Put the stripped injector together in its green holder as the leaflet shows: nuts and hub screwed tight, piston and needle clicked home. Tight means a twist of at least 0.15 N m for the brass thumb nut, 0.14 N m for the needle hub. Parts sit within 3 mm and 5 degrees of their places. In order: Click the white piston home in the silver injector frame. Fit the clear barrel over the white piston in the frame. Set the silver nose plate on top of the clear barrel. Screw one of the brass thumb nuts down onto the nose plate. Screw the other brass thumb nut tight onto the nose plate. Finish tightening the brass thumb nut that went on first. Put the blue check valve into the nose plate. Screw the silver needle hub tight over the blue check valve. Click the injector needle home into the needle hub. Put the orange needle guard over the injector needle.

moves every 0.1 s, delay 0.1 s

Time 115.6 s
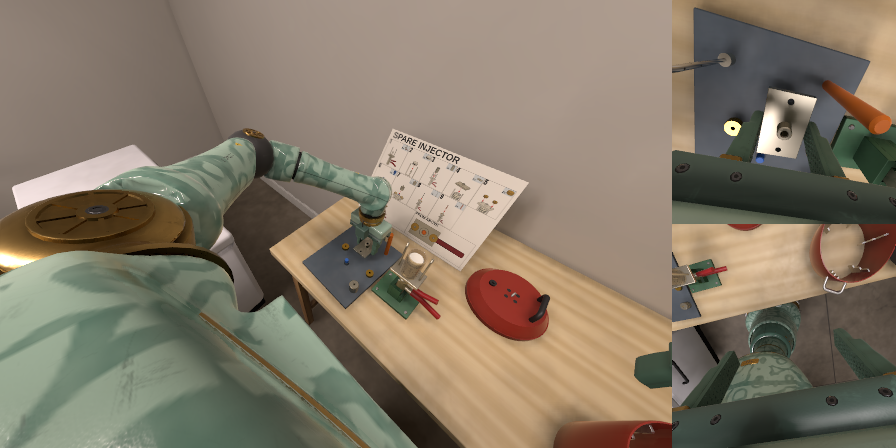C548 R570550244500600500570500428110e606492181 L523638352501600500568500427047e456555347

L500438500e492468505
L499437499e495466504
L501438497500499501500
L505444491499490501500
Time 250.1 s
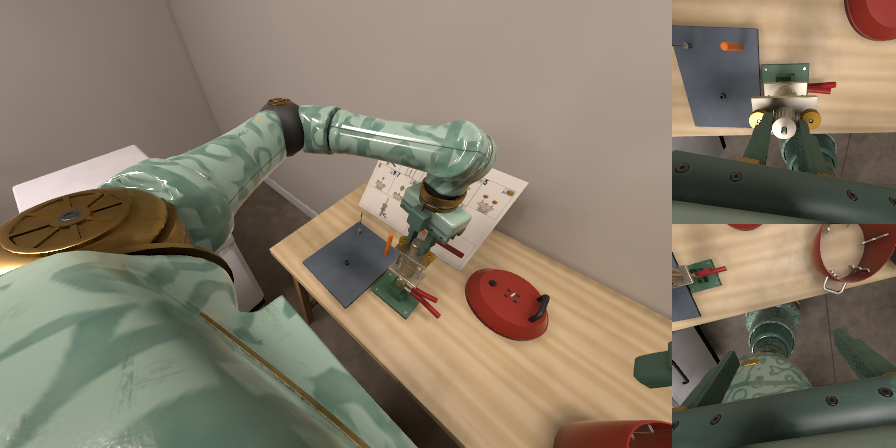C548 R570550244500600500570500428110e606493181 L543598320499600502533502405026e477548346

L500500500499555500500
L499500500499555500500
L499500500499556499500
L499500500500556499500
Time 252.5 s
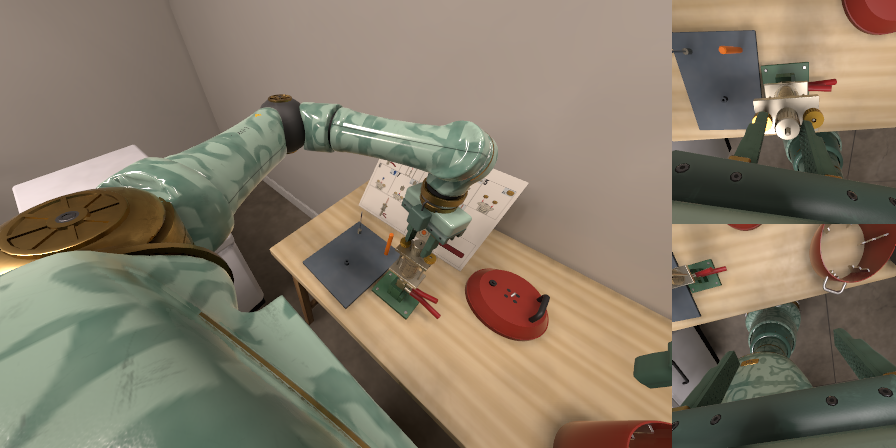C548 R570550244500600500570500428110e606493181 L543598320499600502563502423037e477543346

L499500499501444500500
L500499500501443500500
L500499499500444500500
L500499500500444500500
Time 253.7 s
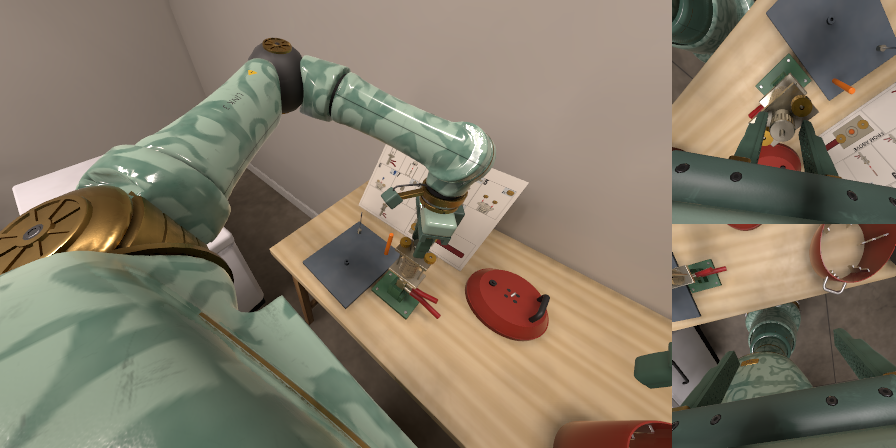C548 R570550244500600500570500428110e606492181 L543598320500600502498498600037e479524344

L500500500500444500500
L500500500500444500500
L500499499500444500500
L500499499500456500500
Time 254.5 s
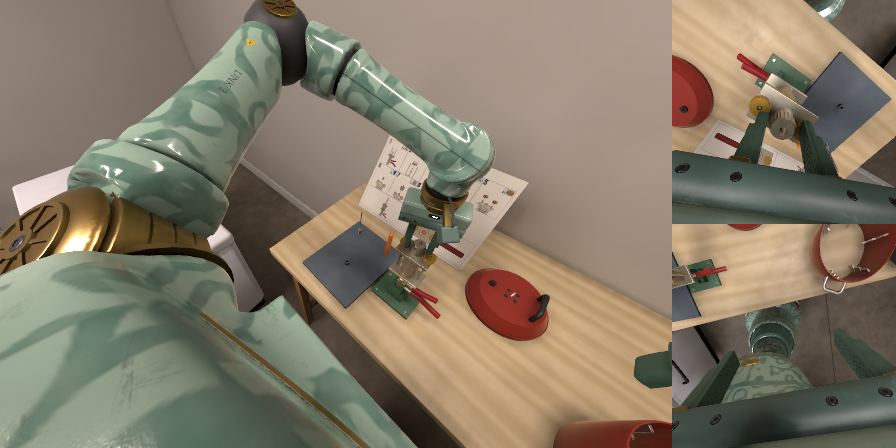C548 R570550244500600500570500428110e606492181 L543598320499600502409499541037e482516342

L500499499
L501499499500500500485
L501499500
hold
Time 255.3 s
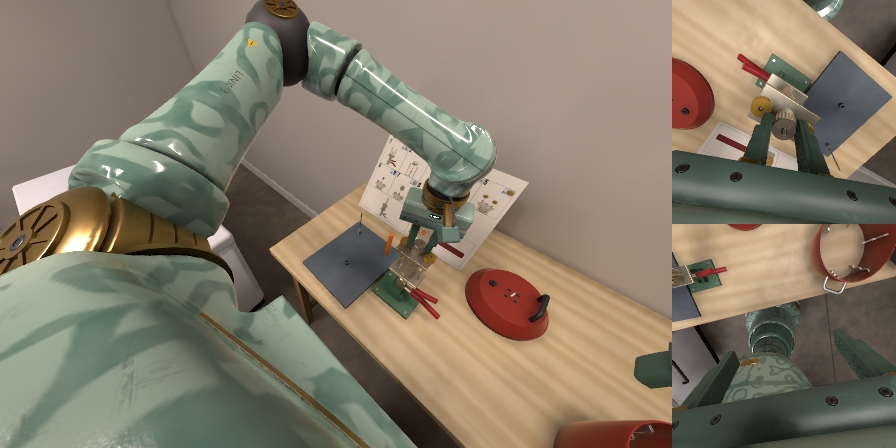C548 R570550244500600500570500428110e605492181 L544598320499600502416498553026e482517342

L499499500500554500500
L499499500500556500500
L499499500500556500500
L499499499500557500500
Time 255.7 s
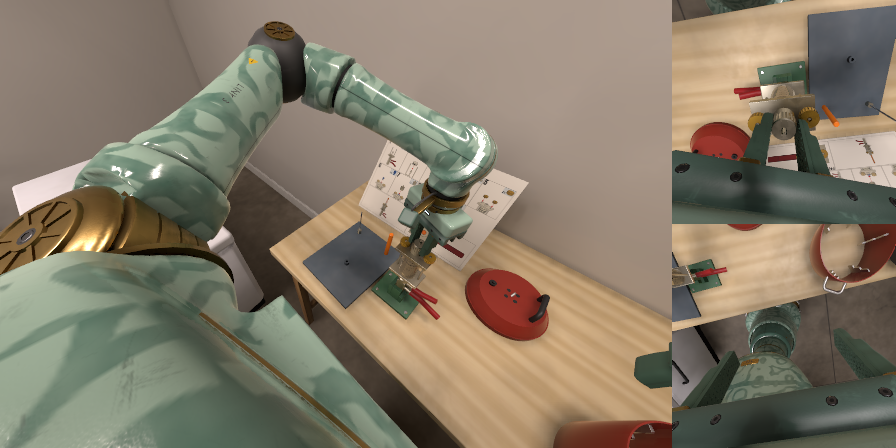C548 R570550244500600500570500428110e605492181 L544598320499600502479498598026e480524344

L500499499500557500500
L500499500499557500500
L499499500499556500500
L499499500500557500500
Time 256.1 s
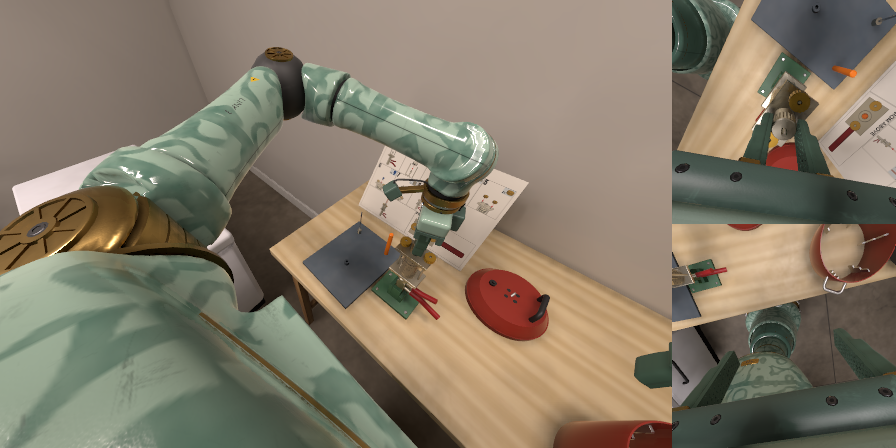C548 R570550244500600500570500428110e605492181 L544598320499600502558499581026e479531346

L499499499500557500500
L499499499500556500500
L499499500500556500500
L499499500499556500500
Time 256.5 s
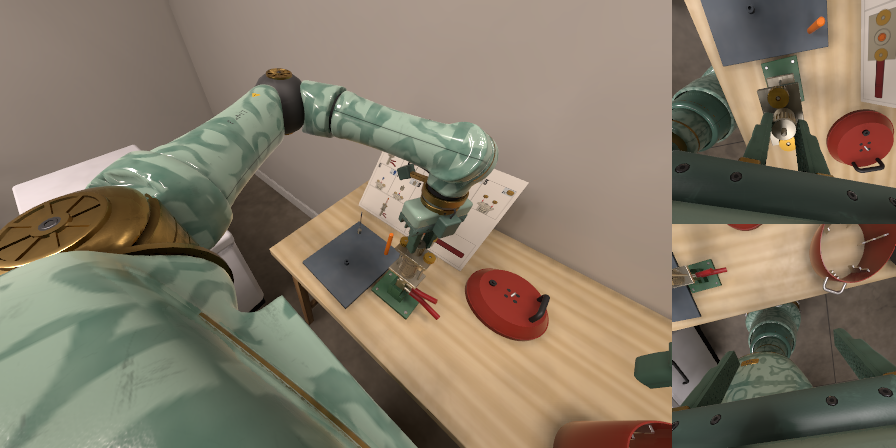C548 R570550244500600500570500428110e605492181 L544599320500600502599500512026e478537346

L499499500499557500500
L499499500500557500500
L499500499500557500500
L499500499500557500500
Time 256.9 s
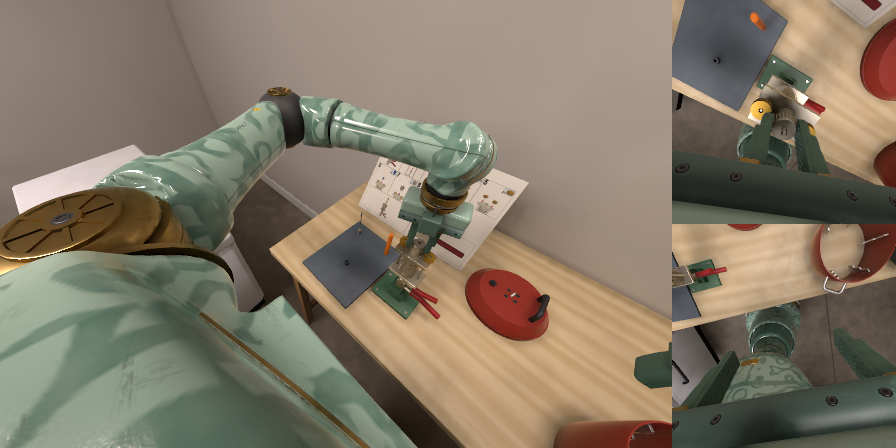C548 R570550244500600500570500428110e605492181 L544599320500600502576502435026e478544346

L499500500500556500500
L500500500500556500500
L500500500500557500500
L499500500500557500500
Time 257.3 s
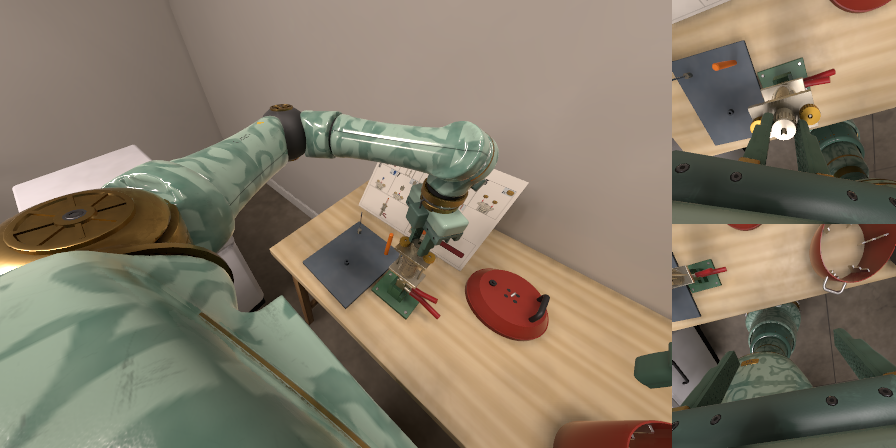C548 R570550244500600500570500428110e606492181 L544599320499600502504502400026e478550345

L499500500499557500500
L499500500499556500500
L499500500499556500500
L499500499500553500500
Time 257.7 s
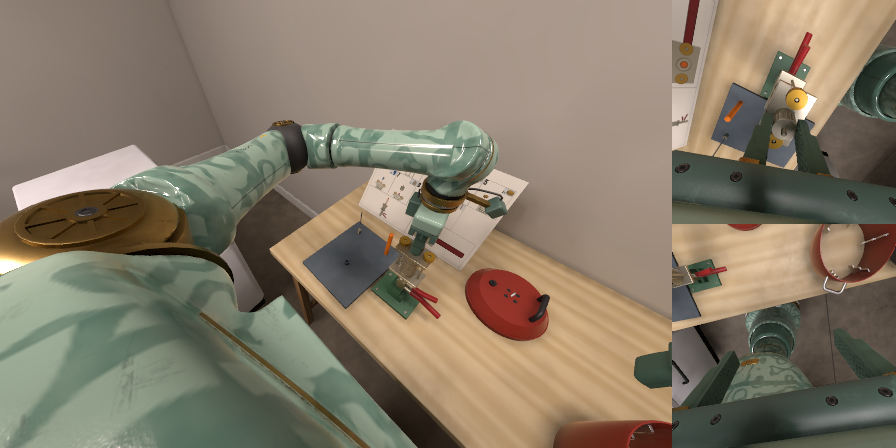C548 R570550244500600500570500428110e606492181 L544599320499600502430501429026e478556344

L499500499500534500500
L499500500499513500500
hold
hold
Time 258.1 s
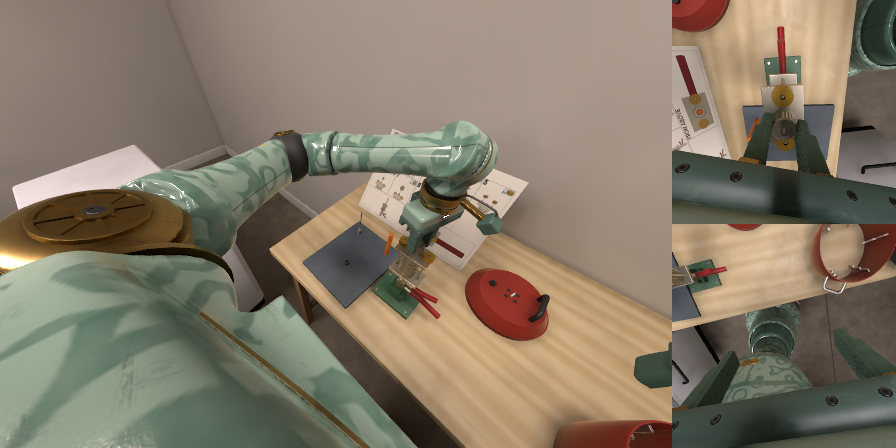C548 R570550244500600500570500428110e606492181 L544599320500600502411501454026e478559343

L500500500500500500511
hold
hold
hold
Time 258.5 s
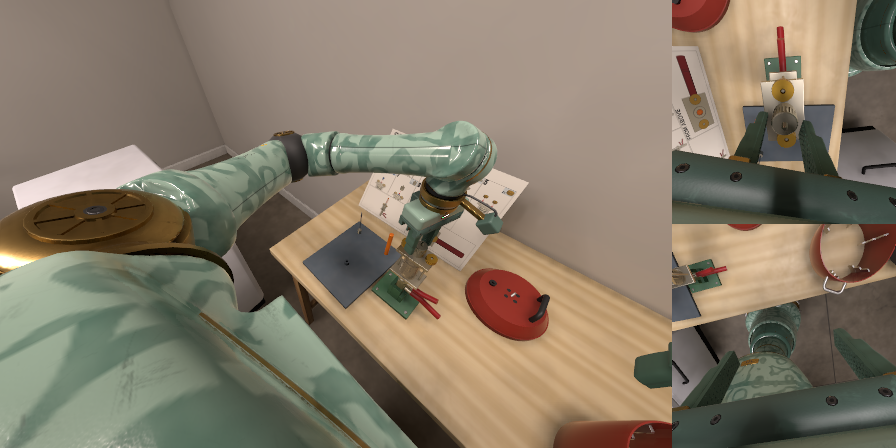C548 R570550244500600500570500428110e606492181 L544599320500600502411501454037e478559343

L500499499500496501500
L500499499500479501500
L500499500500461500500
L499500500501452500500
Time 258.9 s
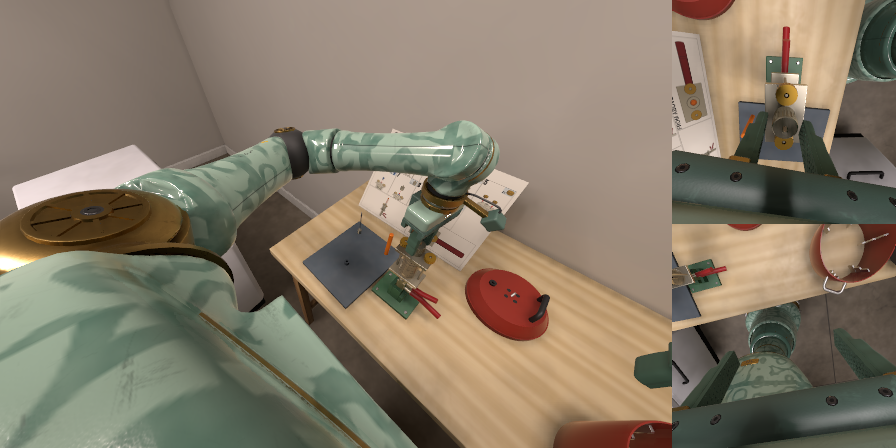C548 R570550244500600500570500428110e605492181 L544599320499600502428501430037e478556344

L499499499501450500500
L500499499500449500500
L500499500500449500500
L500499500500450500500
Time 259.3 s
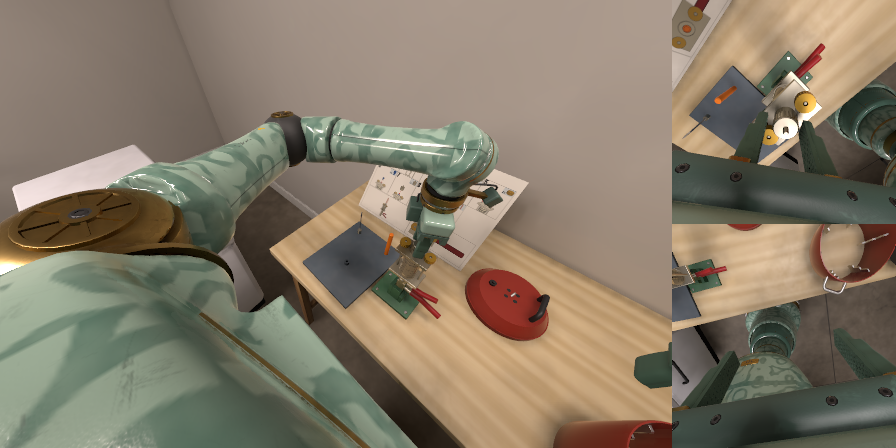C548 R570550244500600500570500428110e606492181 L544599320499600502494502400037e478549346

L500499499500453500500
L500500499500470500500
L499500500500489500500
hold
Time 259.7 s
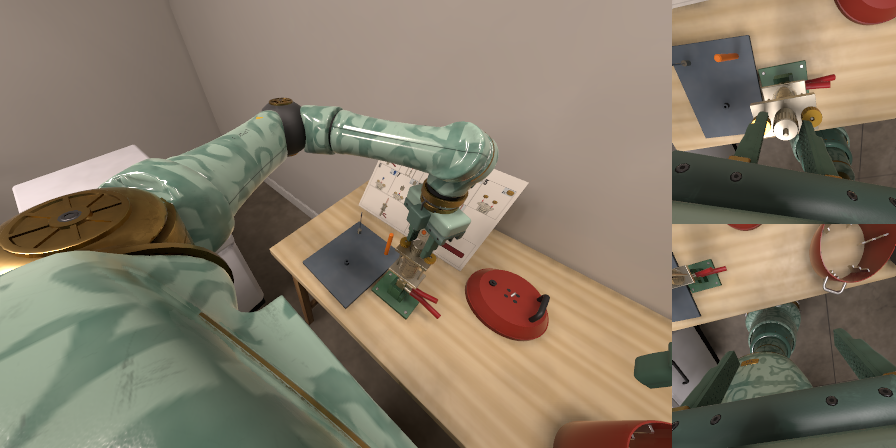C548 R570550244500600500570500428110e606492181 L544599320499600502538502407037e478546346

hold
L500499498
L500498498500500500480
L500499498
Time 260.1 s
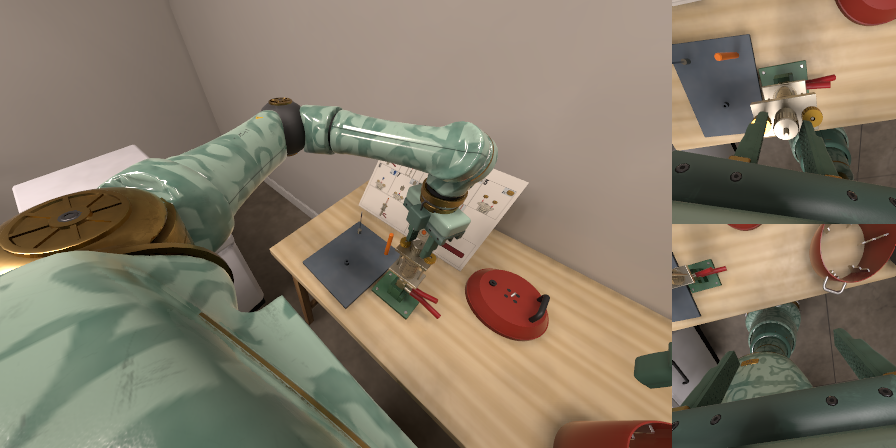C548 R570550244500600500570500428110e606492181 L544598319499600502538502407029e478546346

hold
hold
L500500500500503500500
L500500500500514500500
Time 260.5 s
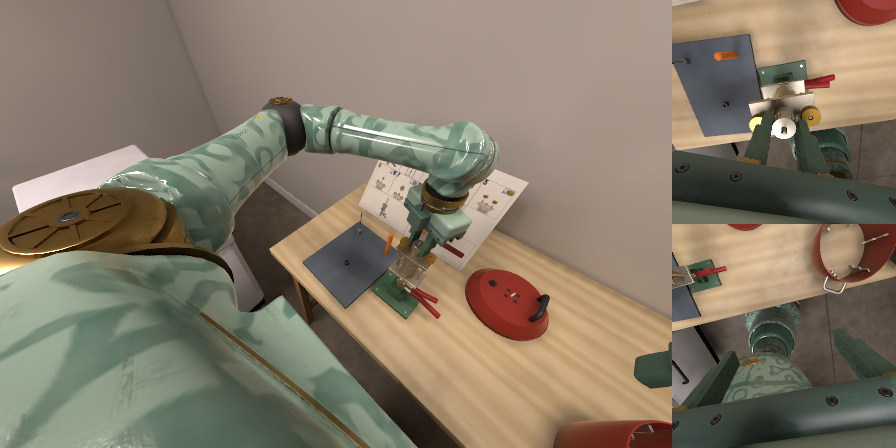C548 R570550244500600500570500428110e606492181 L544598319499600502536502407026e478546346

L499500500500527500500
L499500500500534500500
L500500500499535500500
L500500500499535500500
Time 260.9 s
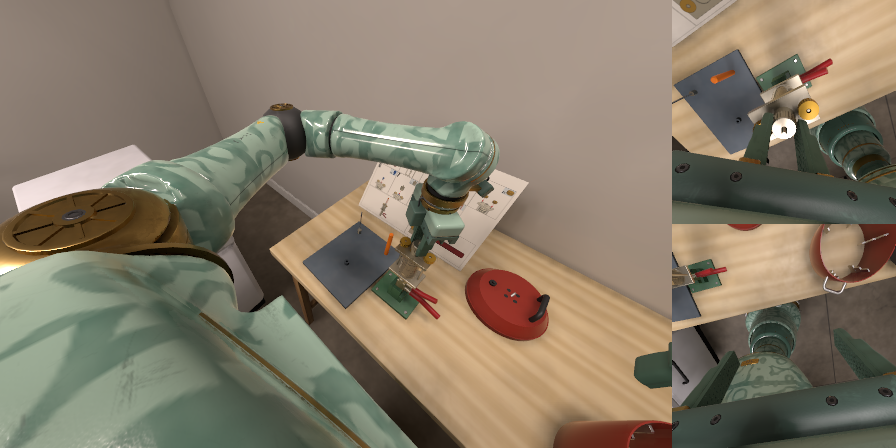C548 R570550244500600500570500428110e606492181 L544598319499600502493502400026e478549345

L499500500500533500500
L499500500500521500500
hold
hold
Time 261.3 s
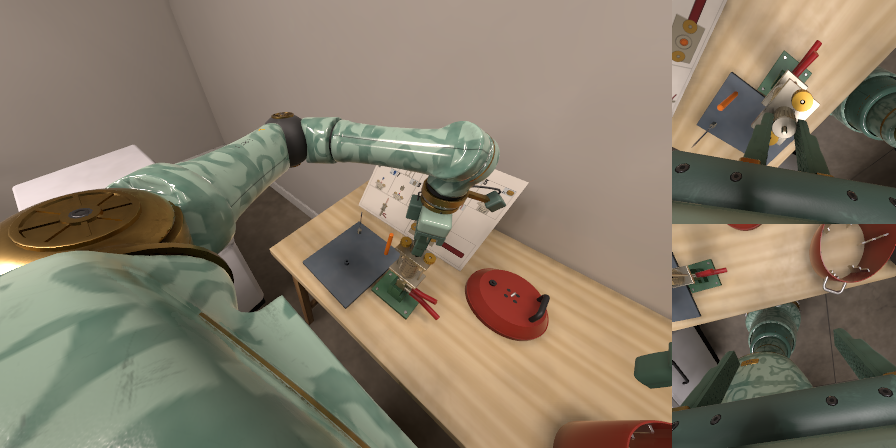C548 R570550244500600500570500428110e606492181 L544598319499600502463502407026e478551345

hold
L500500500500501500513
hold
hold
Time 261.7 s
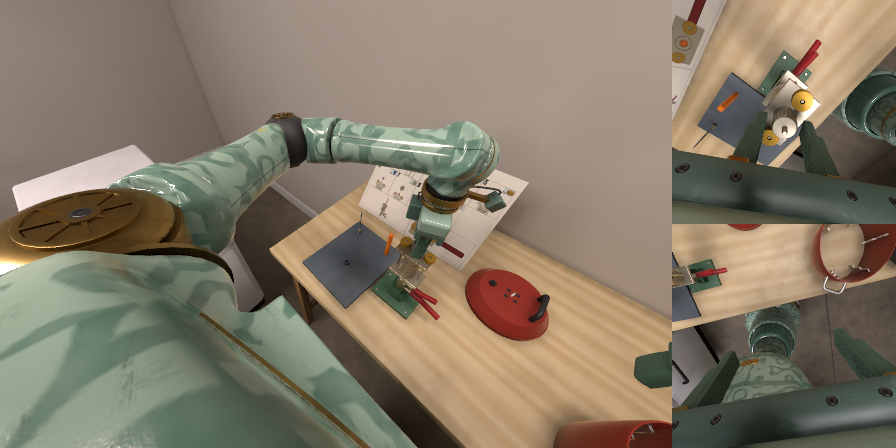C548 R570550244500600500570500428110e606492181 L544599319499600502462502407039e478552345

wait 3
L499487499
L499476501500499499500
L496477510499494497500
L491487520498487495497
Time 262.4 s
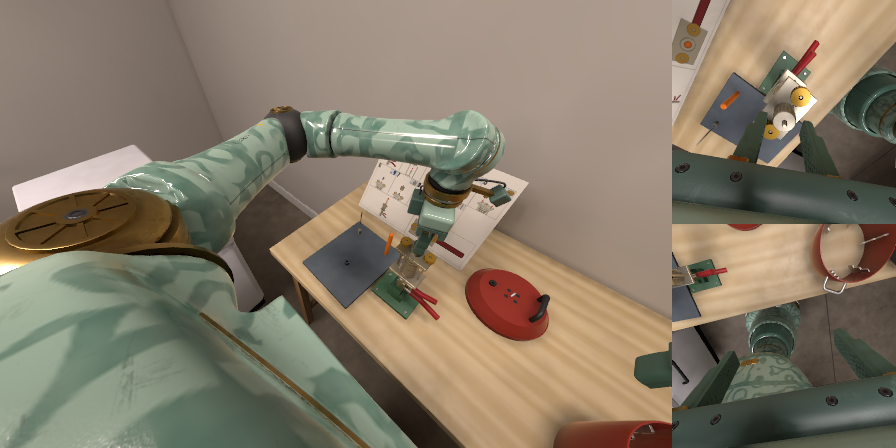C548 R570550244500600500570500428110e605492181 L543592320500600502464502407039e476547346

L486500535497479491500e459511506
L483511546497473487500
L480518553498469485500
L479520555500468485497
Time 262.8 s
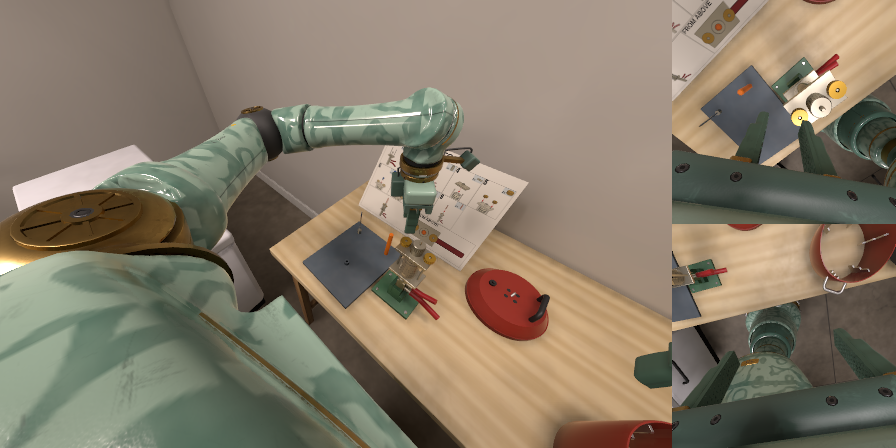C548 R570550244500600500570500428110e606493181 L537594336515599500496501400036e456553347

L479521556502468485500
L478521557504467486500
L478522557506468486500
L479524555507470487500
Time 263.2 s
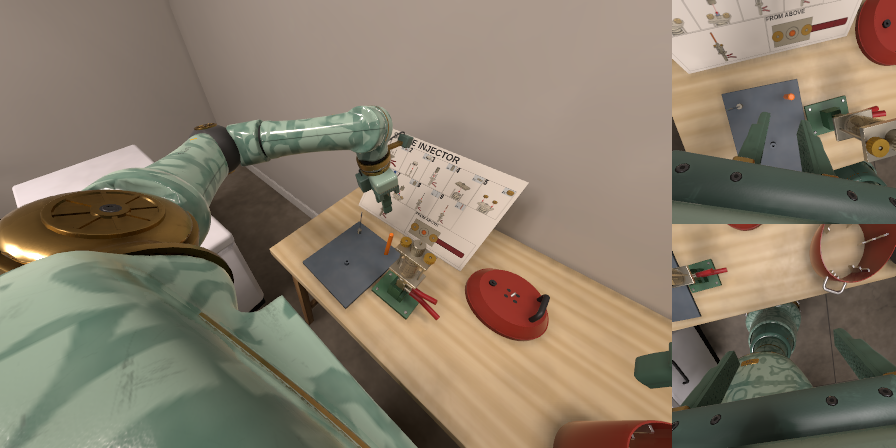C548 R570550244500600500570500428110e606493181 L528602359533593515541500409033e437557344

L483527542507476491500
L488530528505483494500
L495529513503492497500
L498525504
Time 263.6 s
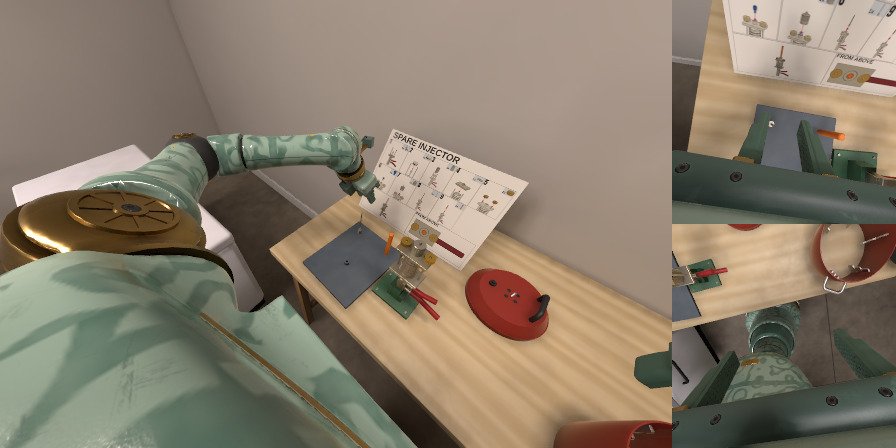C548 R570550244500600500570500428110e606492181 L522614375537587533566500425033e432561341

L500514500
L500505499
hold
hold
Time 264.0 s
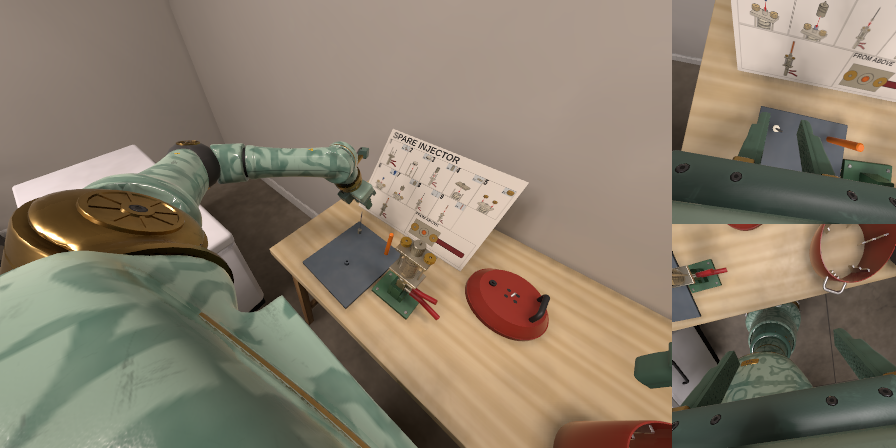C548 R570550244500600500570500428110e606492181 L522619375537587533567500425033e432562341

L499514498
L498530498500499499500
L498544498
L498548499
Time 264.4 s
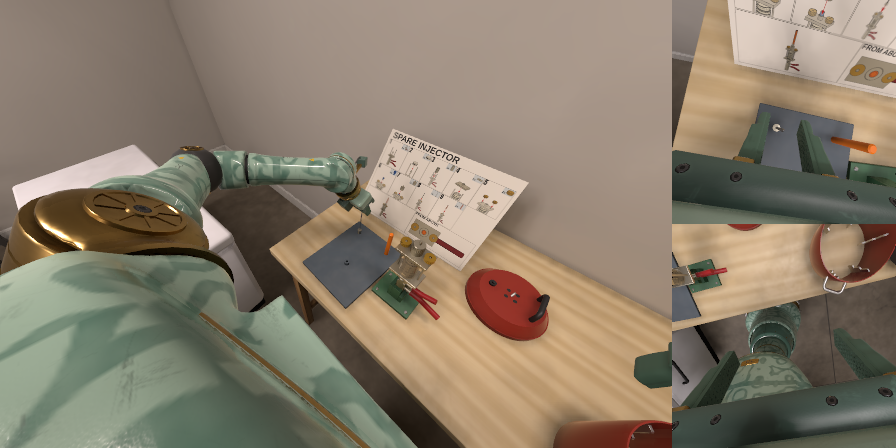C548 R570550244500600500570500428110e606492181 L521630375538586533567500426033e433566339

L499546499
L500541500
L500532500
L499523499
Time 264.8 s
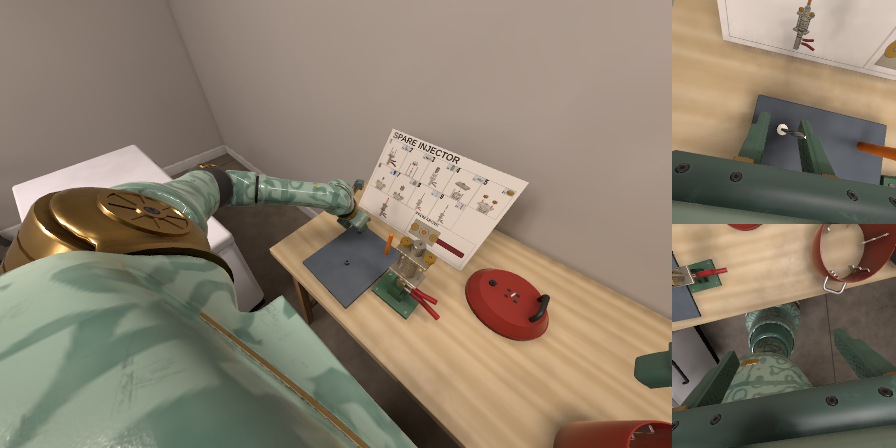C548 R570550244500600500570500428110e606492181 L521647375538586533567500425033e436574337

L499512499
hold
hold
L500499500500500500467
hold
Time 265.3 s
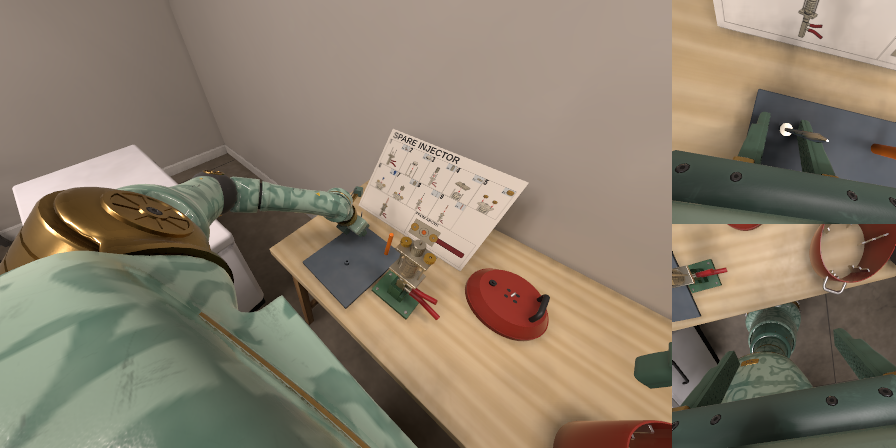C548 R570550244500600500570500428110e606492181 L521651375538586533567500425033e437576336

hold
hold
hold
hold
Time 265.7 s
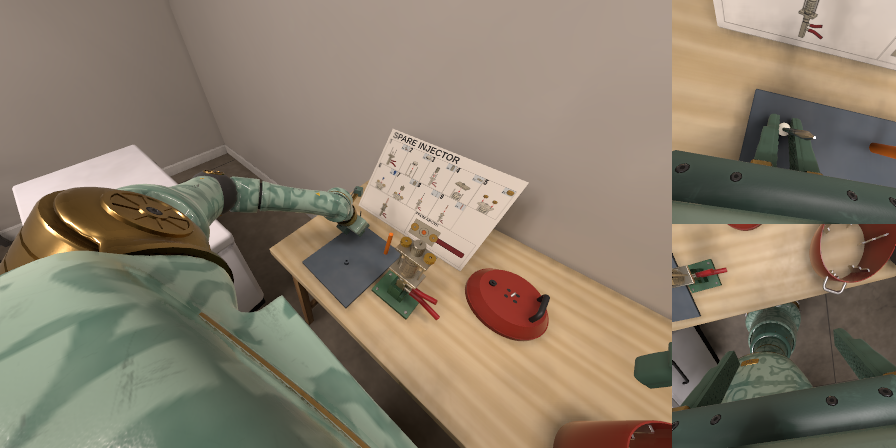C548 R570550244500600500570500428110e606492181 L521651375538586533567500425012e437576336

L500492499
L500484499
L500480500
L500477500
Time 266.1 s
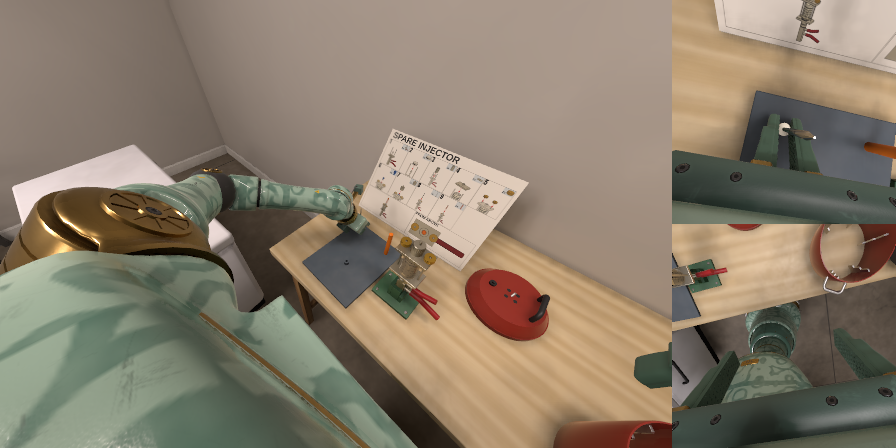C548 R570550244500600500570500428110e606492181 L521646375538586534567500425012e436573337

L501466499
L502455495
L505450483
L509449469
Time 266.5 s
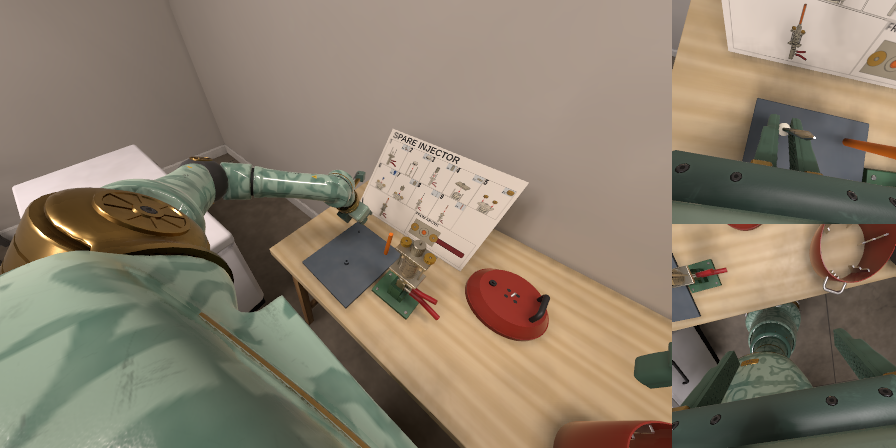C548 R570550244500600500570500428110e606492181 L522631373538586534567500426012e432566339

L512453459500500501500
L513458453
L514460450500501501500
L515461449
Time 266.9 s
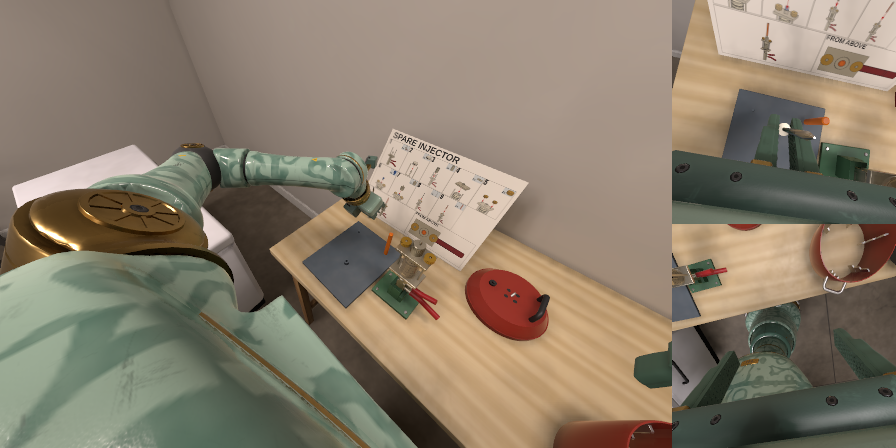C548 R570550244500600500570500428110e606492181 L527612356537586534567500426012e435563342

L515461449
L515461448500500501500
L515461448
L515462449
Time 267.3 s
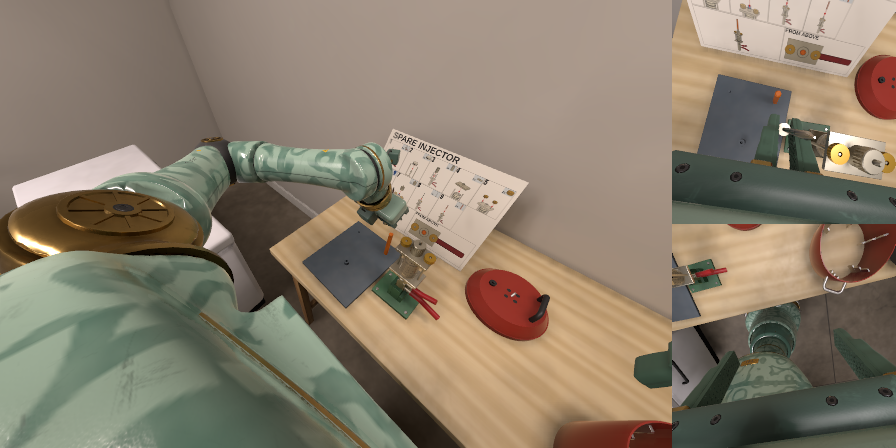C548 R570550244500600500570500428110e606492181 L533596335537586535567501426012e450561345

L514467454500501501500
L511475461501501501500
L507491474
L503504486
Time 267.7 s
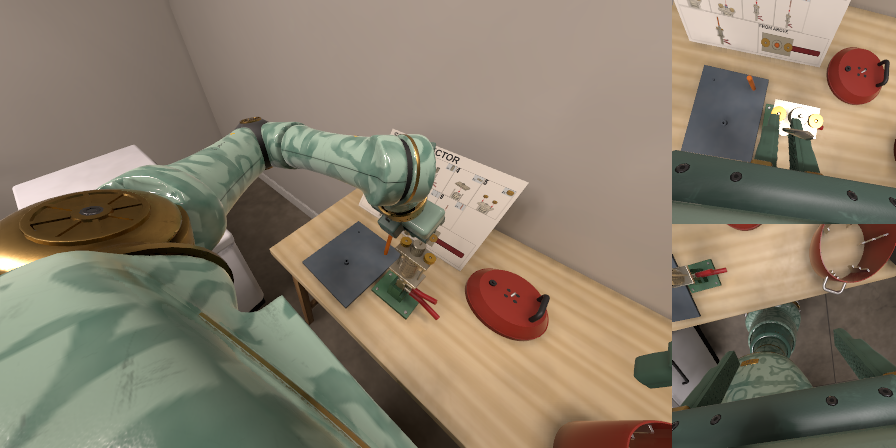C548 R570550244500600500570500428110e605492181 L538584317537586536567502426012e468552347

L501507495
hold
hold
hold
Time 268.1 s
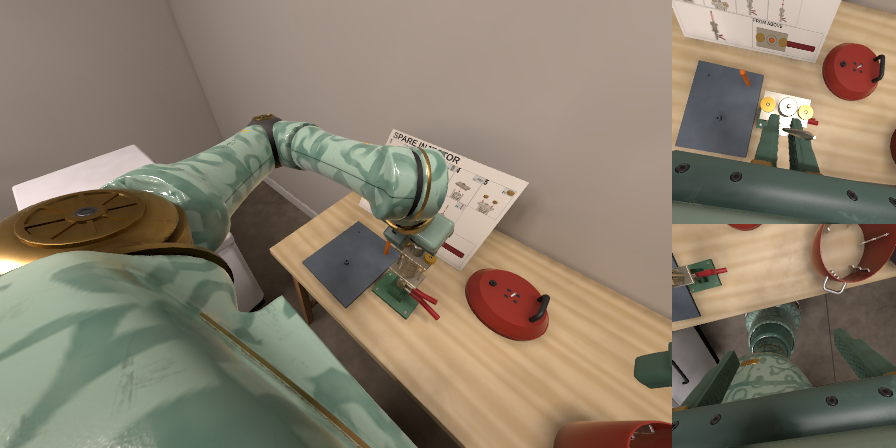C548 R570550244500600500570500428110e606492181 L539586315537586535567502426012e469553347

L510503506
L519506512500500501500
L518510511
L511511507501500500500
